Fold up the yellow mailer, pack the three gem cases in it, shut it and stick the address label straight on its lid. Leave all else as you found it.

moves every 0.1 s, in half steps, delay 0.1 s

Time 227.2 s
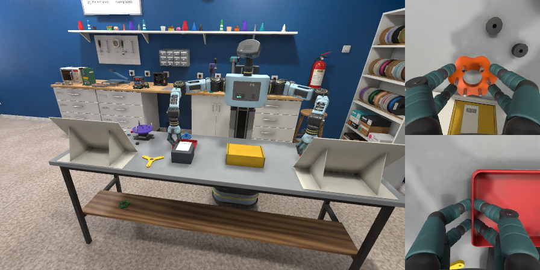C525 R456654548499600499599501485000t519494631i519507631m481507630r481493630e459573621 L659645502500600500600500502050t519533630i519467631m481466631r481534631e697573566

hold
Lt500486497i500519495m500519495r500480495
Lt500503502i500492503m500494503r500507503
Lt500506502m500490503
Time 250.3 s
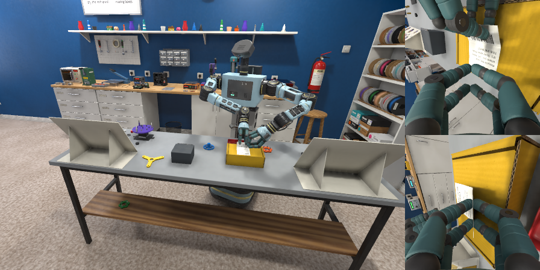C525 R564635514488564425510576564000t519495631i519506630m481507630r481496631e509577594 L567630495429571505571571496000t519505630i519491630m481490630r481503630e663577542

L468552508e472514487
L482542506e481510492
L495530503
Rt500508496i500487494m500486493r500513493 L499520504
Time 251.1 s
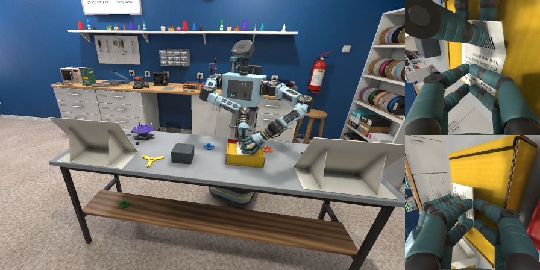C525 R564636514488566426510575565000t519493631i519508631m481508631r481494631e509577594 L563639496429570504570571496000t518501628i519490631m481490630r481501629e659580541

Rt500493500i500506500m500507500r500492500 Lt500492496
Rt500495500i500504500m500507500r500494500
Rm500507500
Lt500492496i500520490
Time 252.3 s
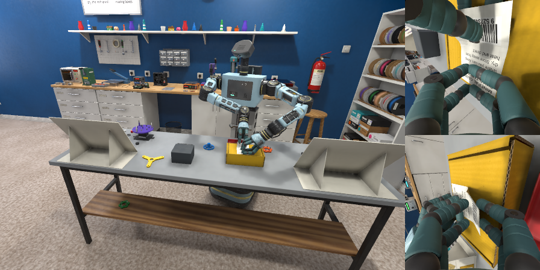C525 R565636517488566425510576565010t519487631i519513631m481516632r481487631e507577594 L563639496429570504570571496000t519500628i519490631m481490630r481501629e659580541

R504498521
Rm500499499
Lt500492496
hold
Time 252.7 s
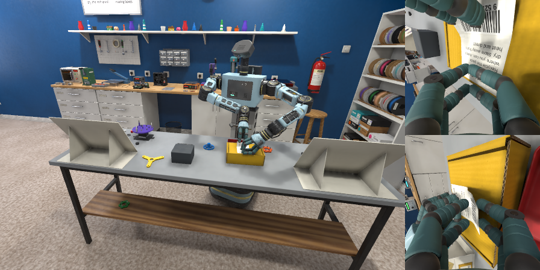C525 R565636519488566425510576565010t519487631i519513631m481516632r481487631e507577594 L563639496429570504570571496000t519500628i519490631m481490630r481501629e659580541

Rm500499499
Rm500499499
R502494514503500500500
R503488531508500499500m500498499 Lt500495498i500517492m500512495r500491495
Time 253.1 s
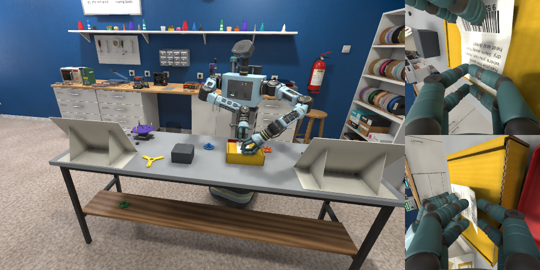C525 R565635520488566426510575565010t519487631i519513631m481515631r481487631e507577594 L563639496429570504570571496000t519500628i519490631m481490630r481501629e659580541

R484480536515500497500m500498500e475476506 L500498503t500502501i500507497m500502499r500501500
R447474524518500497500 L500486503t500503501i500505498m500500499r500502500
R411472508522500495500 L500476513
R390470496524500496500 L498466532t500502500
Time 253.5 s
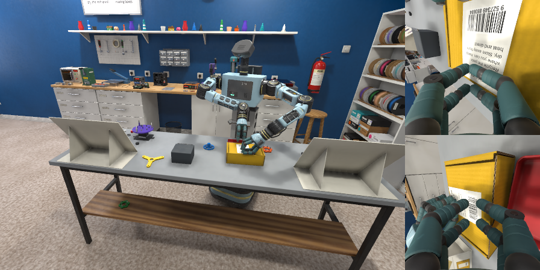C525 R559632524489572432511569572010t519487631i519513631m481513631r481487631e500573596 L563637496429571504571571496000t519503630i519490631m481489630r481504629e659579541

R383468496525500494500 L499466553
R381466494525500497500 L502474568
R381466494524500496500 L507492567m500502500r500499500
R381468492524500496500 L510512562t500499500
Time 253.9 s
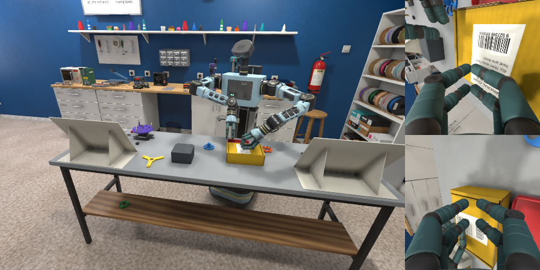C525 R540627523491582443512558581010t519487631i519513631m481513631r481487631e488568603 L563633505429571503571571496000t519504630i519491631m481489629r481504629e665576544

R401474492521500496500 L506526546
R438482497 L503530528r500498500
R472492500 L502526514
L501522506t500498499m500502499
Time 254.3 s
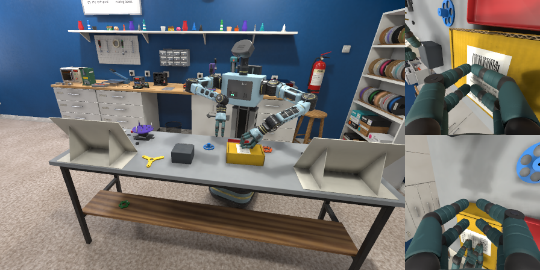C525 R528624522493587451513550586010t519487631i519513631m481513631r481487631e482566607 L564638511429571504571571496000t519504630i519491631m481489630r481504630e667577545

L500514503
Lt500497499i500508497m500505498r500496498
L499496502t500492497i500515493m500513495r500490495
L499480502t500490495i500520490m500518492r500486492
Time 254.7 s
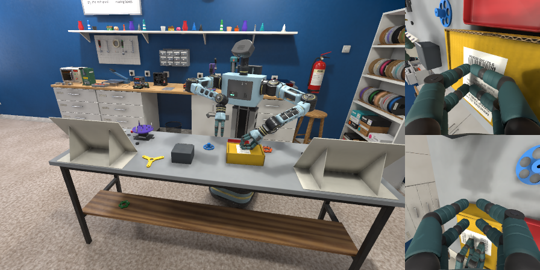C525 R528624522492587451513550586010t519487631i519513631m481513631r481487631e482566607 L564639511429571504570571496000t519503629i519491631m481489630r481501629e667578545

L516458500t500492496i500517492m500515493r500489494
L545438495t500502499i500506496m500505497r500500498
L573428492t500512501i500495499m500495500r500512501
L591424489t500515502i500490501m500491502r500516502
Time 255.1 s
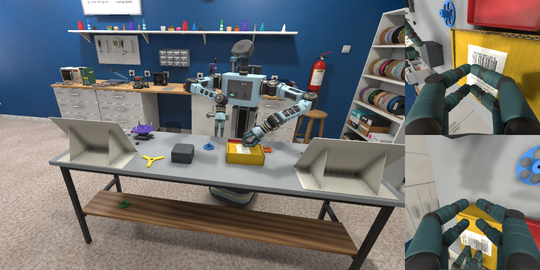C525 R528624522492587451513550586010t519487631i519513631m481513631r481487631e482566607 L570631510429571504571571496000t519506629i519492630m481490629r481504629e672575548

L597424488i500490501m500492502
L598424486
L597422488
L597422488
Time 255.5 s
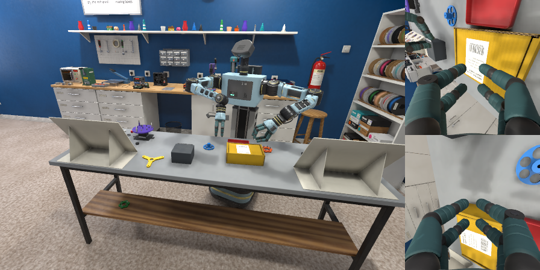C525 R528624522492587451513550586010t519487631i519513631m481513631r481487631e482566607 L586619507429571503571571496019t519518631i519482631m481483631r481517631e681570557

L580436490m500499500
L551458494
hold
hold
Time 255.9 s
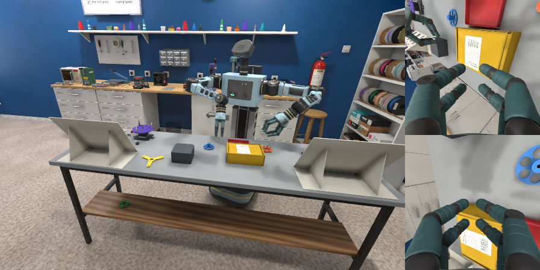C525 R528624522492587451513550586010t519487631i519513631m481513631r481487631e482566607 L596611506429571504571571496020t519518631i519482631m481482631r481518631e685568562

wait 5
L497498503
hold
hold
hold
L476516511500498500500t500495500i500504500m500505500r500495500
